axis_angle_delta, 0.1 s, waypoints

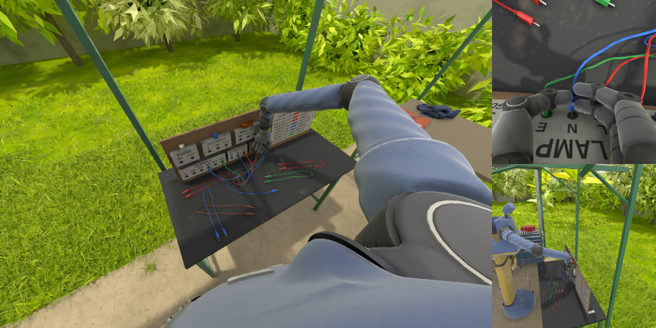R 854 -467 87, 5 1 -100, -12 99 1, 1, tips 0 -14 159, 15 8 161, -15 11 161. Base. Head -23 49. Camera 130 -40 908, 60 -26 -76, -40 -92 0

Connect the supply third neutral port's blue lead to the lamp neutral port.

position: 0.6 0.2 0.1; rotation: -0.97 -0.16 -0.18 0.2; gripper: 0.0; thumb: 0.0 2.2 -1.6; index: 0.0 -1.8 -1.2; middle: 0.0 -1.9 -1.2
base: 0.0 0.0 0.0
head: 0.6 0.0
